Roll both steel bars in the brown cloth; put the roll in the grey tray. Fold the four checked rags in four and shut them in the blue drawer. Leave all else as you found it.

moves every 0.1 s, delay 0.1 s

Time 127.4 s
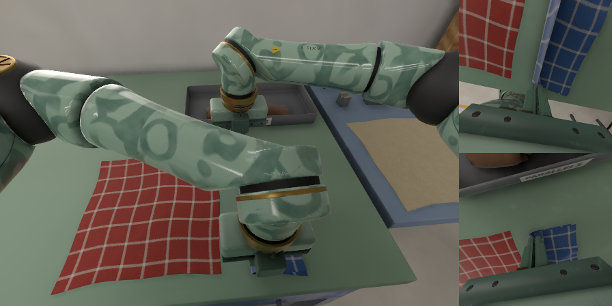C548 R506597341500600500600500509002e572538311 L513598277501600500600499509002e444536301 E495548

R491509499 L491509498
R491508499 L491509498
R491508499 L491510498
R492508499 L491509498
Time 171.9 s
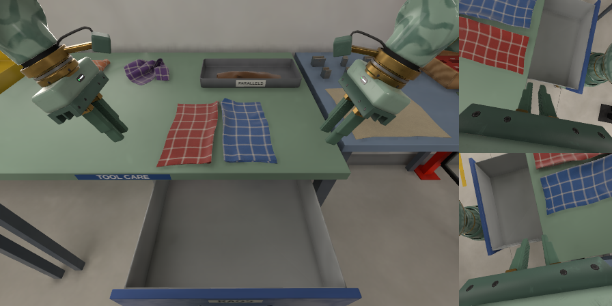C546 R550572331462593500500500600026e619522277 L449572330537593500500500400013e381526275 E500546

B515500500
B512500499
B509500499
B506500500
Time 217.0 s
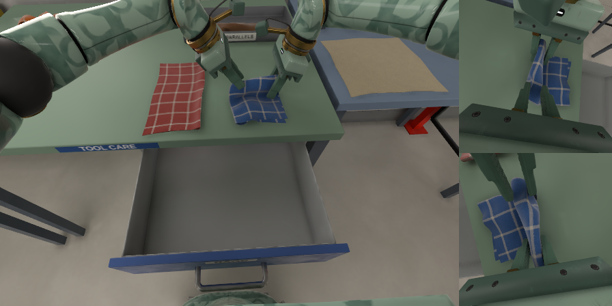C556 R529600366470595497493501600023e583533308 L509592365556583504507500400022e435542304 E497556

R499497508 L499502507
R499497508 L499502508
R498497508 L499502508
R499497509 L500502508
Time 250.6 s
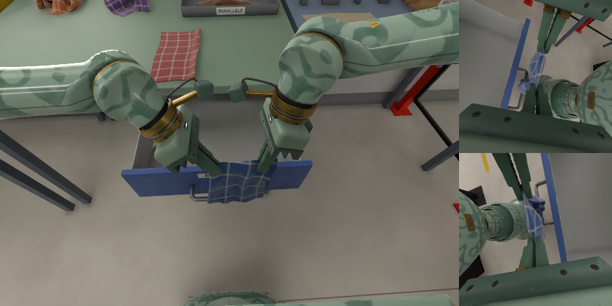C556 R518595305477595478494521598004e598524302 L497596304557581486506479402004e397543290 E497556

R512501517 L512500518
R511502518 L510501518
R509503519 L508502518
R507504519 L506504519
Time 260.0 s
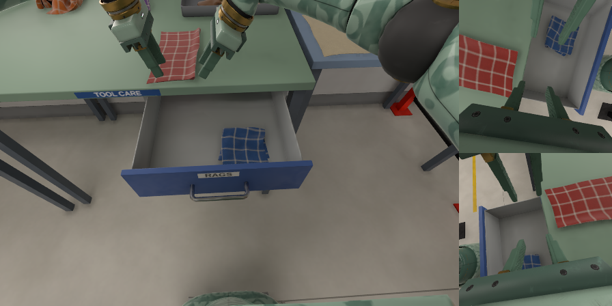C556 R485583368445583497494500600042e558534311 L460584366524597501506500400042e416526300 E497556

B505501500
B507501500
B509502500
B510502500
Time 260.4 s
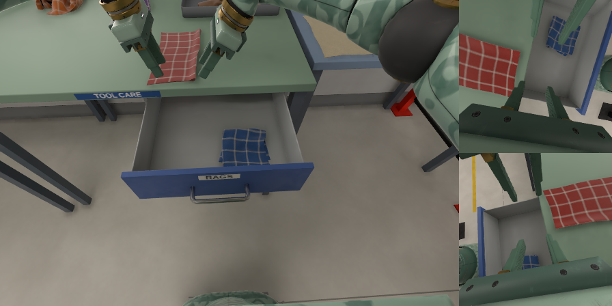C556 R485583368445583497494500600042e558534311 L460584366524597501506500400042e416526300 E497556

B511503500
B513503500
B514503500
B516503500
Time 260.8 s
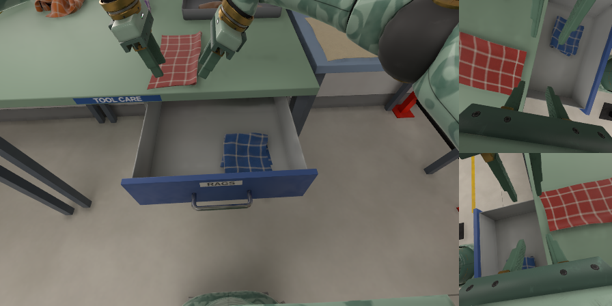C556 R485583368445583497494500600042e558534311 L460583366524597501506500400042e416526300 E497556

B517504499
B517504499
B518504500
B519504500
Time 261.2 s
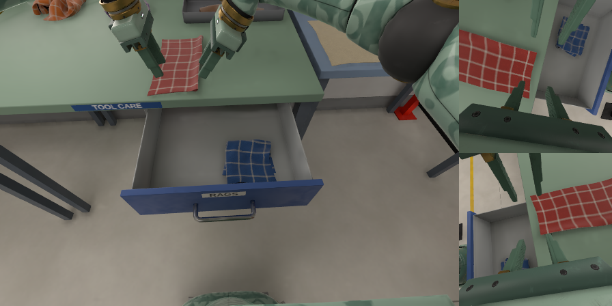C556 R485583368445583497494500600042e558534311 L460584366524597501506500400042e416526299 E497556

B520504500
B520504500
B520504500
B519504500
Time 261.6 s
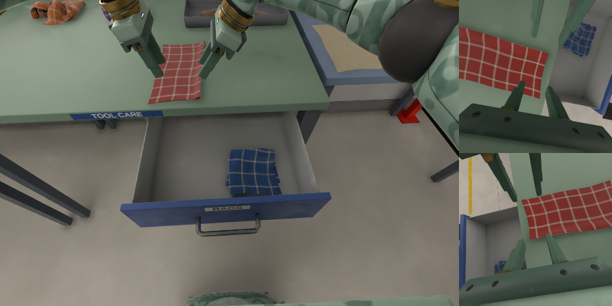C556 R485583368445583497494500600042e558534311 L460584366524597501506500400042e416526299 E497556

B519504500
B519504500
B519504500
B519504500
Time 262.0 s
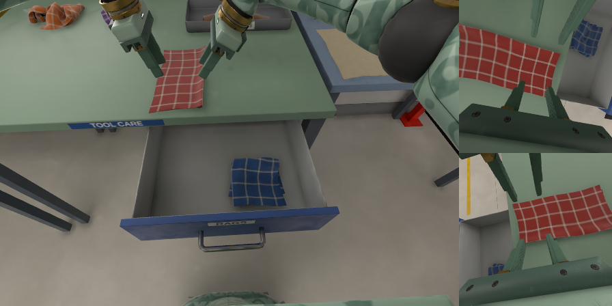C556 R485583368445583497494500600042e558534311 L460584366524597501506500400042e416526300 E497556

B518504499
B516504499
B515504500
B514503500
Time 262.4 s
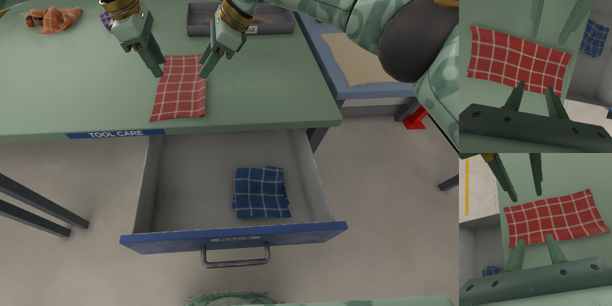C556 R485583368445583497494500600042e558534311 L460584366524597501506500400042e416526299 E497556

B513502500
B511502500
B510502500
B508502500
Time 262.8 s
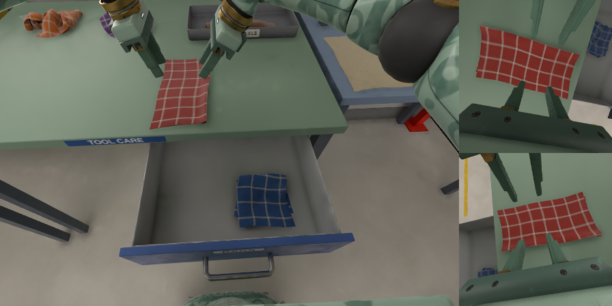C556 R485583368445583497494500600042e557534311 L460584366524597501506500400042e416526299 E497556

B506502500
B505501500
hold
hold
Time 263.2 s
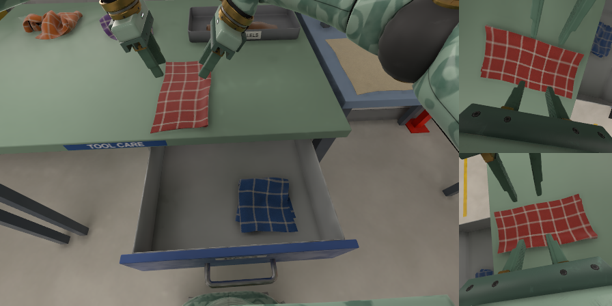C556 R485583368445583497494500600042e558534311 L460584366524597501506500400042e416526300 E497556

hold
hold
hold
R499506502500500500503 L501507502500500500503
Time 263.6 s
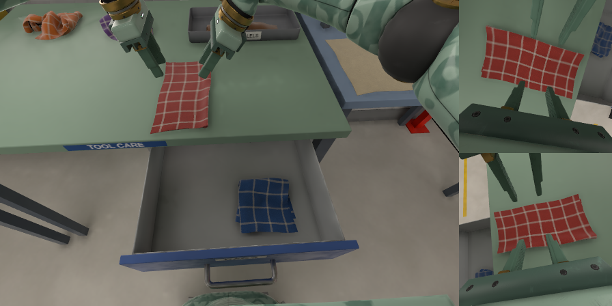C556 R485583368445583497494500600042e558534311 L460584366524597501506500400042e416526300 E497556

R497514505 L502515505
R495522508500499500500 L504523507
R495526509500499501500 L504528508
R497524505 L502526506
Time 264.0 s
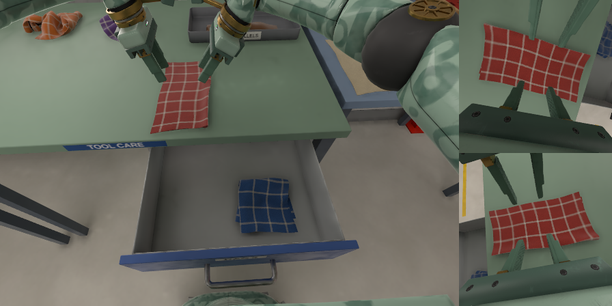C556 R484588370445583496494500600045e552538311 L461589368524597501506499400045e419530301 E497556

R499520501 L501522502501500500500
R500516500 L501517500
R500513500 L500514499
R499510499 L500510500
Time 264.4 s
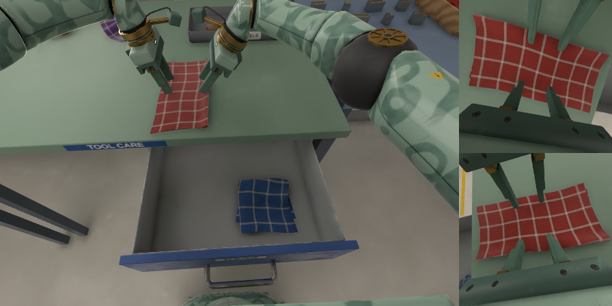C556 R483598372444583496493500600045e546544309 L461600370524597501506500400045e422536302 E497556

R500507499 L500507499
R501504499500500500497 L500505499
R501503500 L500503499
R500503500 L500501500500500500497
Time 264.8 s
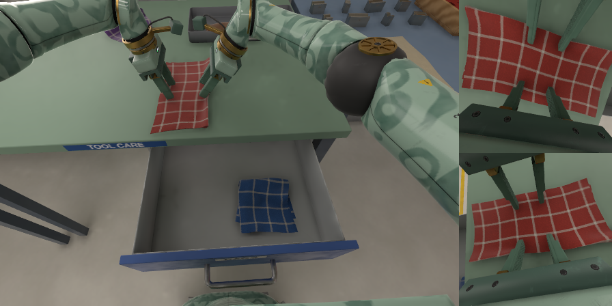C556 R483601372444583496494500600042e545546309 L461603370524597501506500400045e422538302 E497556

R500503500 L500501500500500500509
hold
hold
R500503500501500499503
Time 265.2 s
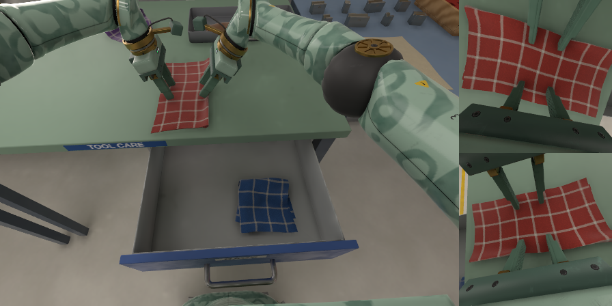C556 R483601372444582496494500600042e544546309 L461604370524597502506500400044e422538302 E497556

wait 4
L500502500
hold
hold
R500503500500500500490 L500502500500500500490
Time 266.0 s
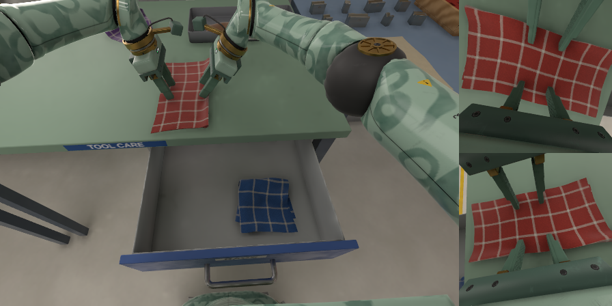C556 R483601372444583497494500600045e545546309 L461604370524597502506500400044e422538302 E497556

R500503500500500500490 L500502500500500500490
R500503500500500499490 L500502500500500500490
R501503500500500499490 L500502500500500500490
R500503500500500499490 L500502500500500500490
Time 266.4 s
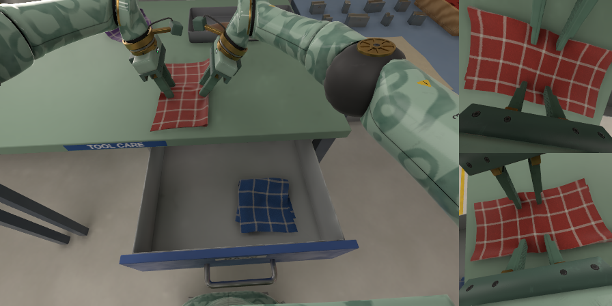C556 R483601372444583496494500600034e544546309 L461604370524597502506500400028e422538302 E497556

R500503500500500500490 L500502500500500500490
R501503500500500500490 L500502500500500500490
R501503500500500500492 L500502500500500500492
R501503500500500499492 L500502500500500500494
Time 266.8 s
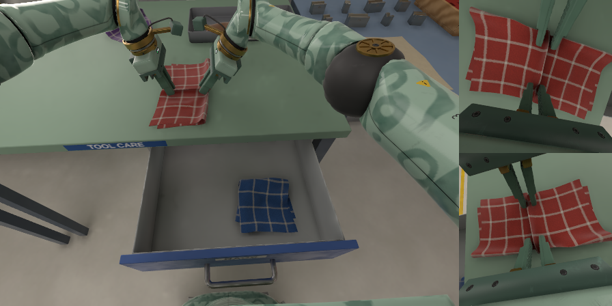C556 R483601372444583496494500600016e544546309 L462604370525597502506500400012e422538302 E497556

hold
R501503500500500499495
hold
hold
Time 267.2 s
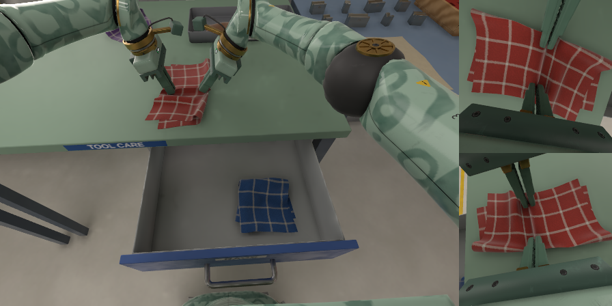C556 R483601372444583496494500600003e544546309 L462604370525597502506501400005e422538302 E497556

L499502499499500501490
hold
hold
hold
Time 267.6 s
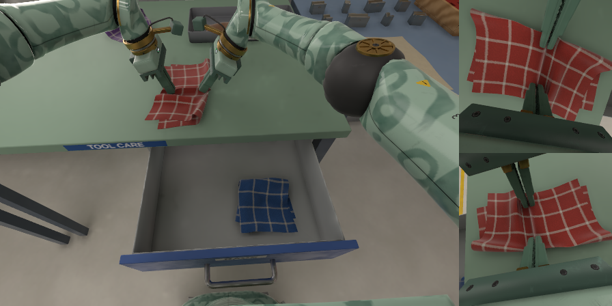C556 R483601372444583496494500600003e544546309 L462603370524597502506500400004e422538302 E497556

R501503500
hold
hold
R501500500 L499500500
R501497500 L499497500
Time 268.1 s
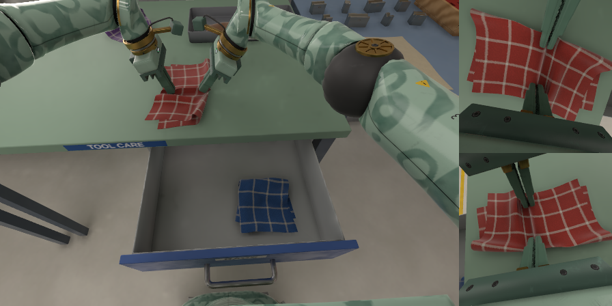C556 R483601372444583496494500600002e544546309 L462603370524597502506500400004e422538302 E497556

R501493500 L499493500
R501489499 L499490499
R501487499 L499488499
R501487499 L499488500
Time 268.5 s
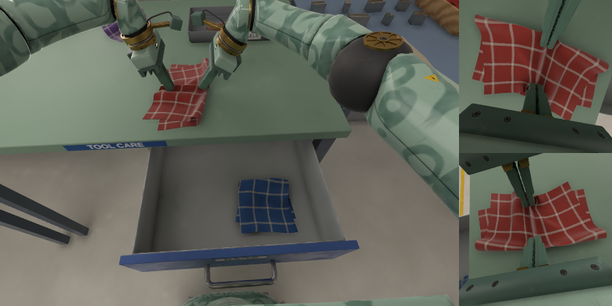C556 R483598372444583496494500600002e546544309 L461600370524597501506500400003e422536302 E497556

R501487499 L499487500
R501486499 L499486500
R501484499 L500484499500499500500
R501482499 L500482499
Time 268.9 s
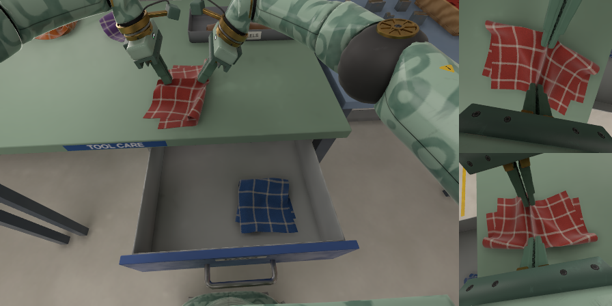C556 R483592371444583496494500600002e548541310 L461595370524597501506500400003e422534302 E497556

R501480499 L499480499
R500480498 L499480498
R501484499 L500484498
R501489499 L500489499
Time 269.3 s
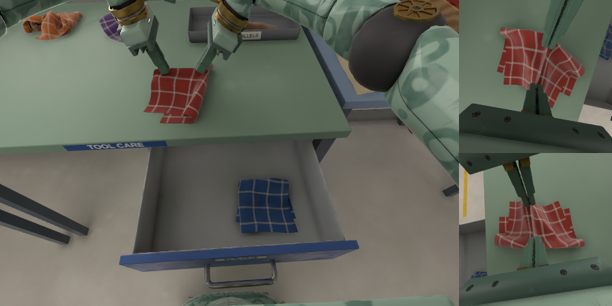C556 R483584371444583496494500600002e549537310 L461587370524597502507500400003e421529301 E497556

R501495499
hold
L499500499
R500499500
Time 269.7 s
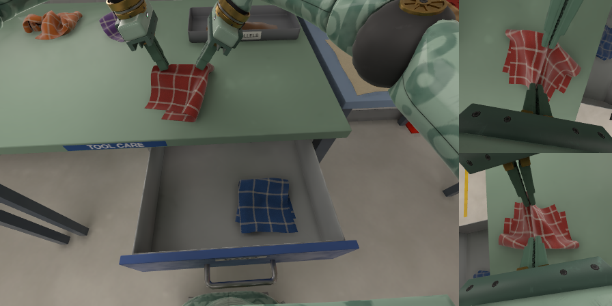C556 R483583371444583496494500600002e550535310 L461585370524597502507500400003e421528301 E497556

hold
hold
R501499499
L500499499
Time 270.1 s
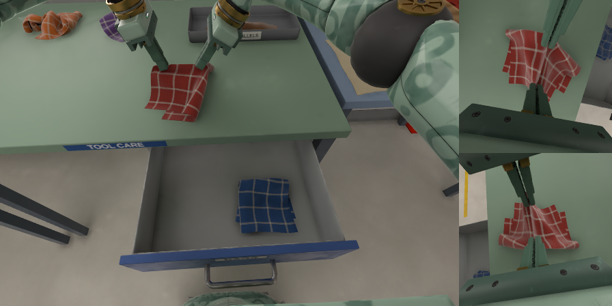C556 R483583371444583496494500600002e549535310 L461585370524597502507500400003e421528301 E497556

L501501499
L502506499
L504510500
L505511500
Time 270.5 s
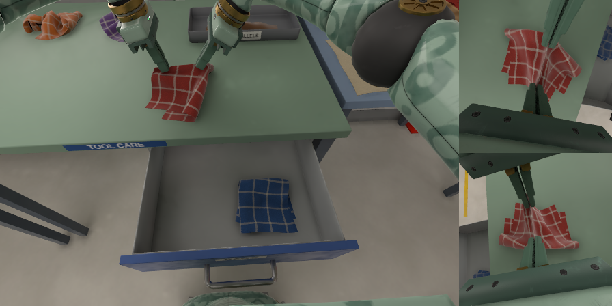C556 R483582371444583496494500600002e549535310 L462587370524597501507500400003e421528301 E497556

L505510499500501500500
L505511499
L504509500
hold
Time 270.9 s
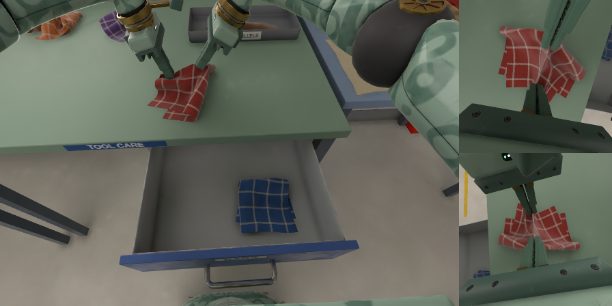C556 R483582371444583496494500600002e549535310 L464592370524597501506500400003e423531302 E497556

L501500499
hold
L500500499500500501500
hold
